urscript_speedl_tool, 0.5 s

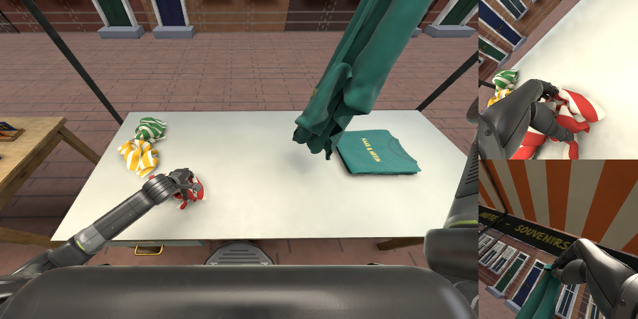R 282 -217 399, -55 26 79, -15 -96 22, 0, tips 14 40 125, 21 52 126, 4 54 127, -13 47 122, -27 49 109. L -219 624 308, 0 100 0, 0 0 -100, 90, tips 15 6 125, 21 -99 126, 4 -99 126, -12 -100 122, -28 -98 105. Base. Head 0 54. Camera 1463, 0 81 59, 100 0 0

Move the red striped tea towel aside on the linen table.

speedl(in_tool([0.000, 0.000, 0.000, 0.00, 0.00, 0.00]), a=5) # right
rq_move(255) # right
set_thumb([0.000, 0.000, 0.000]) # right
set_index([0.000, 0.000, 0.000]) # right
set_middle([0.000, 0.000, 0.000]) # right
set_ring([0.000, 0.000, 0.000]) # right
set_little([0.000, 0.000, 0.000]) # right
speedl(in_tool([0.003, -0.001, 0.027, 0.00, 0.00, 0.00]), a=5) # left
rq_move(22) # left
set_thumb([0.000, -0.004, 0.000]) # left
set_index([0.000, 0.004, 0.000]) # left
set_middle([0.000, 0.004, 0.000]) # left
set_ring([0.000, 0.004, 0.000]) # left
set_little([0.000, 0.008, 0.002]) # left
set_base([0.000, 0.000, 0.000])
set_head([0.00, 0.00])
